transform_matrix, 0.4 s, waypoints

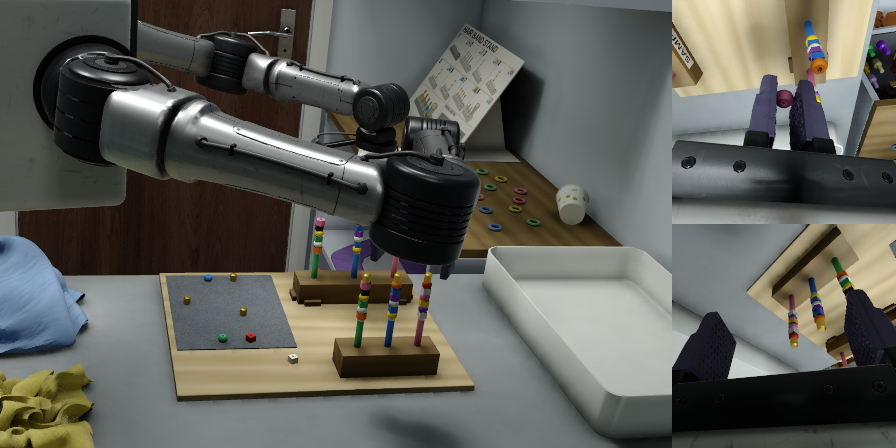R 491 -199 246, 1 0 -100, -70 71 0, 94. L 558 83 210, -1 0 -100, 50 87 -1, 15. Base. Camera -179 -1295 831, 41 82 -39, 91 -40 11
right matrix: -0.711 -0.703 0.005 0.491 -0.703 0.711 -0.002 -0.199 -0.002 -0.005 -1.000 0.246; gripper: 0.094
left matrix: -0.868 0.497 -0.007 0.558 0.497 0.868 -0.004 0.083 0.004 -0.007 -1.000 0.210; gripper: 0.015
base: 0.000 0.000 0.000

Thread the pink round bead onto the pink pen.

right matrix: -0.711 -0.703 0.005 0.491 -0.703 0.711 -0.002 -0.199 -0.002 -0.005 -1.000 0.247
left matrix: -0.807 0.590 -0.003 0.632 0.590 0.807 -0.002 0.100 0.001 -0.003 -1.000 0.201; gripper: 0.009
